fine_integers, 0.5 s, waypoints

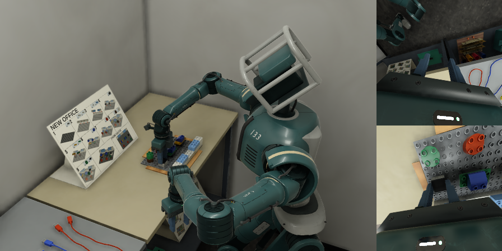R 445 -300 39, 0 -1 -100, -43 -91 1, 31. L 365 162 107, 0 0 -100, 81 58 0, 46. Base. Camera 350 1147 1103, -1 -85 -52, -100 1 1
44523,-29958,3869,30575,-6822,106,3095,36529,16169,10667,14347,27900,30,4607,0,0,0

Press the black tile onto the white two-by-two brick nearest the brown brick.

44446,-29945,4628,30625,-6716,16,4596,36538,16156,10726,14349,27903,33,4607,-2,69,-7
